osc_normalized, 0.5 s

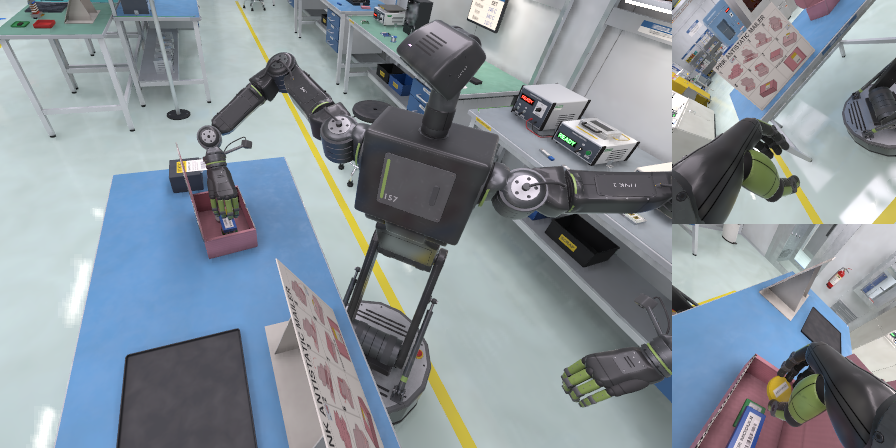R 161 -508 130, 0 1 -100, 64 77 1, 34, tips 16 19 124, 21 67 126, 4 68 125, -12 62 122, -28 64 109. L 261 464 160, 2 0 -100, -48 88 -1, 40, tips 15 -19 125, 21 -74 125, 4 -75 125, -12 -75 121, -28 -77 109. Base. Camera 787 94 855, -68 -28 -67, -44 90 8

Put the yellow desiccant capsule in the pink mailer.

[-0.203, -0.333, -0.329, 0.000, 0.000, 0.000, 0.60, -0.010, -0.001, 0.000, 0.000, 0.000, 0.000, 0.000, 0.000, 0.000, 0.000, 0.000, 0.000, 0.000, 0.000, 0.000, 0.000, -0.002, 0.001, 0.000, 0.000, 0.000, 0.16, 0.000, 0.000, 0.000, 0.000, 0.000, 0.000, 0.000, 0.000, 0.000, 0.000, 0.000, 0.000, 0.000, 0.000, 0.000, 0.000, 0.000, 0.000]
